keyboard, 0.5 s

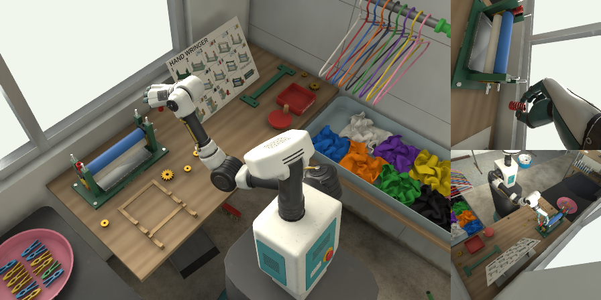R -240 1034 1045, -14 76 64, -98 -3 -18, 22, tips 21 31 125, 22 62 126, 4 74 125, -13 75 122, -27 77 109. Base. Camera 1255, 0 78 62, 100 0 0

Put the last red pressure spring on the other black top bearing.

> a55 r23 s25 k3 q28 l4 x15
